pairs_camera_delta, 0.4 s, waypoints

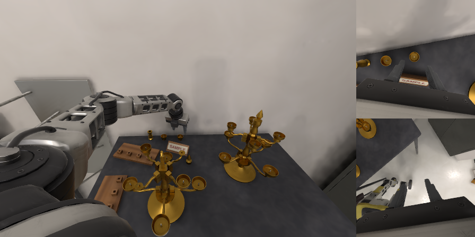R 418 198 43, 7 72 69, 93 20 -31, 47. L 8 59 756, 12 63 77, 93 20 -31, 56. Base. Head 42 33. Camera 558, 0 -84 -54

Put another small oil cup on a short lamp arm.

R: position x=+0 y=+0 z=+0 | L: position x=+4 y=+21 z=+42 rotation rx=+0.8 ry=-1.6 rz=-1.1 | base forward=+0 left=+0 turn_left=+0.0
